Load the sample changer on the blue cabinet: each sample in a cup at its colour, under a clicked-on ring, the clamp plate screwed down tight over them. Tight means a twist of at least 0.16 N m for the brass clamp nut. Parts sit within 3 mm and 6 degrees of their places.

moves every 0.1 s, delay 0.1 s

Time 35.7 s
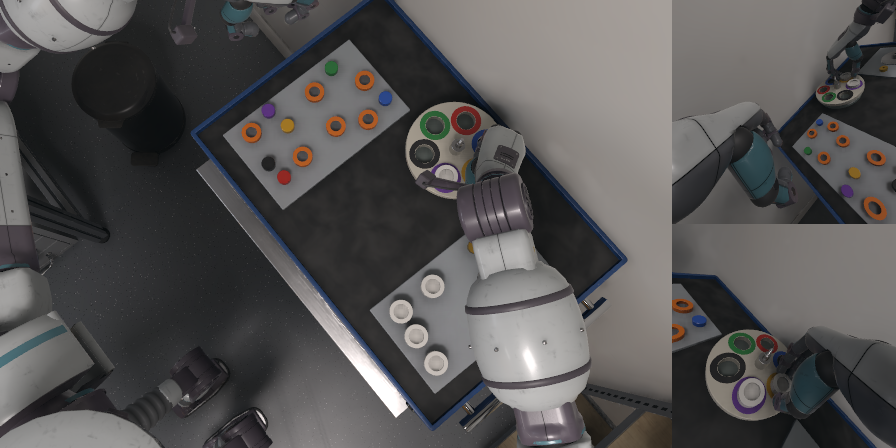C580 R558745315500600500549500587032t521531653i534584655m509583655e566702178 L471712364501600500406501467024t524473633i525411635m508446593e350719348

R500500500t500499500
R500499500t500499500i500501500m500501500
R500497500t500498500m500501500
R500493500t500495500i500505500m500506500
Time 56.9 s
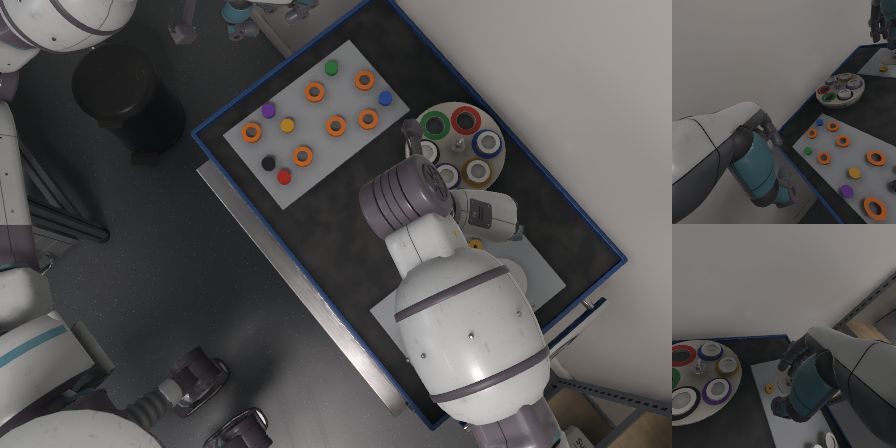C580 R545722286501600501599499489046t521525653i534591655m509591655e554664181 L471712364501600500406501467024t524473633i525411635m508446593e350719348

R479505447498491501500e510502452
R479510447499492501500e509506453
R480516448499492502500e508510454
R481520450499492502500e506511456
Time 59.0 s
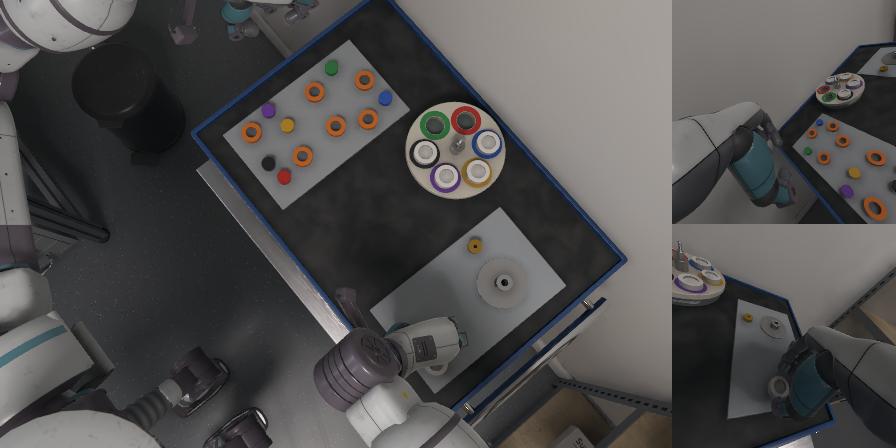C580 R530748245500600500599500514046t521525653i534591655m509591655e563678144 L471712364501600500406501467024t524473633i525411635m508446593e350718348

R500507500
hold
hold
hold
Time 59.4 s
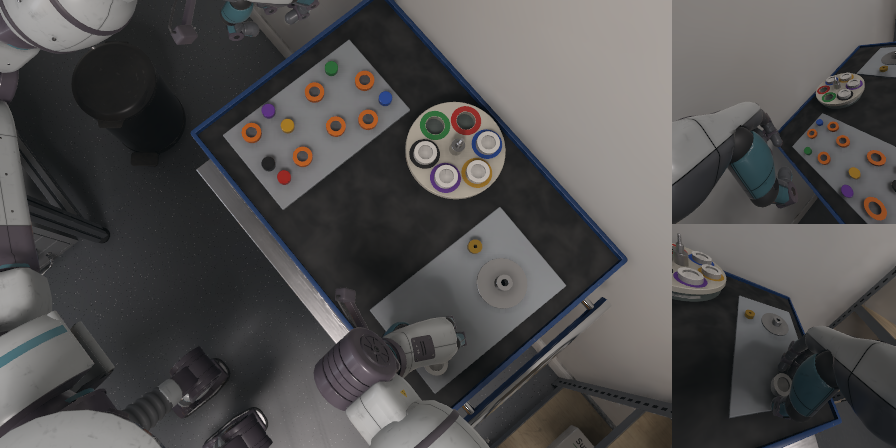C580 R530751245500600500599500514046t521525653i534591655m509591655e564680144 L471712364501600500406501467024t524473633i525411635m508446593e350718348

Rt501505500i500496500m500496500
Rt501506500i500494500m500495500
Ri500494500m500495500
Rt500504500i500494500m500495500
Rt500504500i500495500m500495500
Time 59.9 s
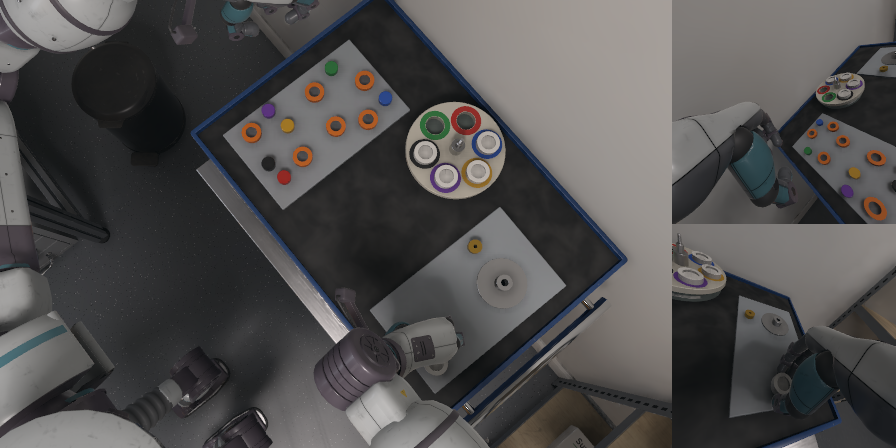C580 R530751245500600500599500514036t522530653i534586655m509587655e564680144 L471712364501600500406501467024t524473633i525411635m508446593e350718348

Rt500502499i500498499m500499499
Rt500507499i499497499m500498499
Rt501511497i499496498m499496498
R500497500t501511498
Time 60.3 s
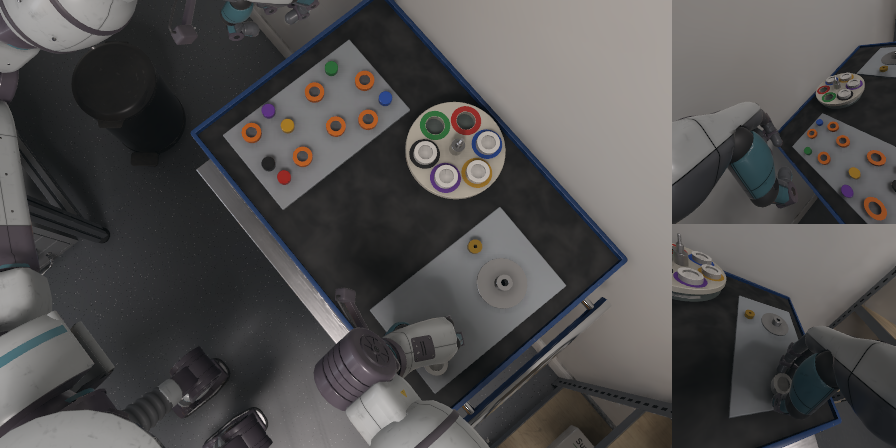C580 R530751245500600500599500514034t521531653i534584655m509585654e564680144 L471712364501600500406501467024t524473633i525411635m508446593e350718348

R500492500t501511498i499494499m500494499e497492499
R501484504
R501476513500499499500m500494498
R502472526500498499500
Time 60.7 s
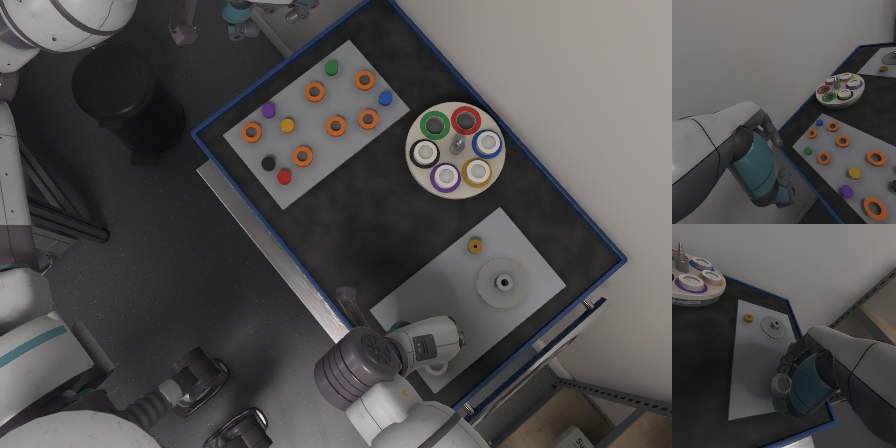C580 R530748245500600500599500514032t521532653i534584655m509585655e563678144 L471712364501600500406501467024t524473633i525411635m508446593e350718348

R504473539500497500500
R506477548500496500500e494485534
R506481552500495500500e493487538
R505482554501495500500e493491539
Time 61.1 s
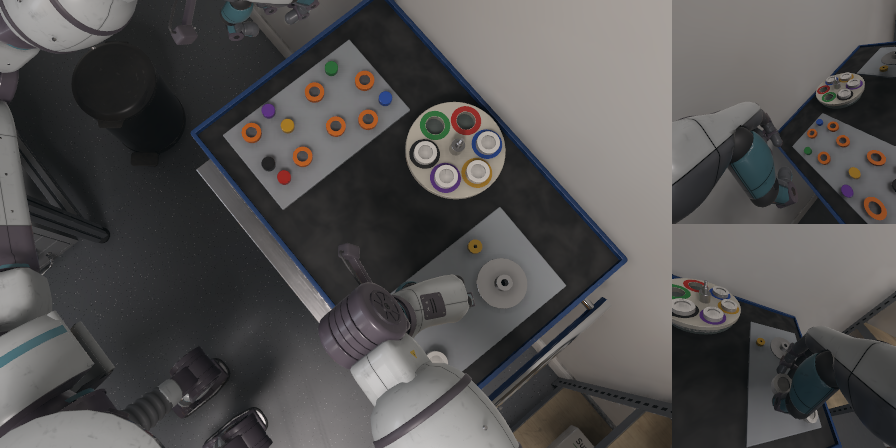C580 R532736262500600499598500518032t521531653i534583655m509584654e561672155 L471712364501600500406501467024t524473633i525411635m508446593e350718348

R505484554501495500500e493494539
R506486554501495499500e493495537
R506487554501495499500e491496539
R506487554501494499500e490498539
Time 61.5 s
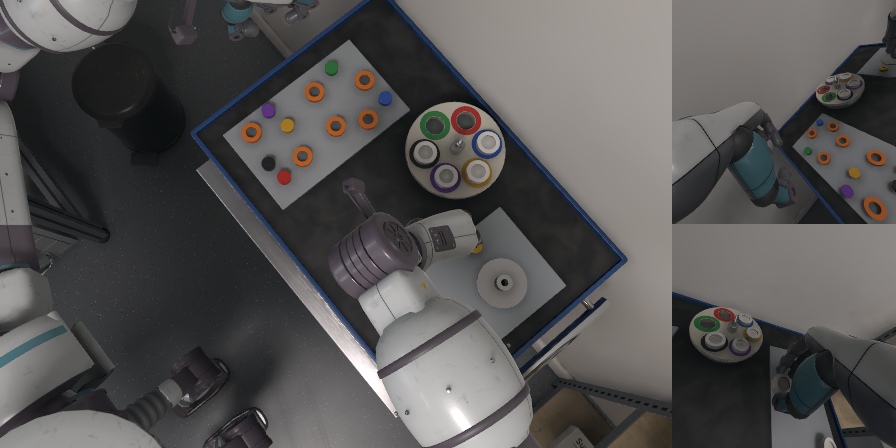C580 R534730282500600499597501525032t521531653i534583655m509584654e558669171 L471712364501600500406501467024t524473633i525411635m508446593e350718348

R506487555502494500500e489499538
R506489555502494500500e488500538
R506492555502495499500e486501540
R506496555501495499500e485504541
